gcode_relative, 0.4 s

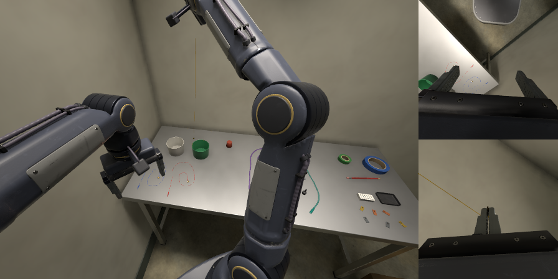R 642 -409 711, 92 -35 -17, 34 49 81, 3. L 373 -59 361, 0 0 -100, 0 100 0, 110. Camera 40 -50 769, 60 -43 -67, -58 -81 0

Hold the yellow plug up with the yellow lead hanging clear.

T1 G91 G1 X0.0 Y0.0 Z0.0 A0.0 B0.0 C0.0 S0.5
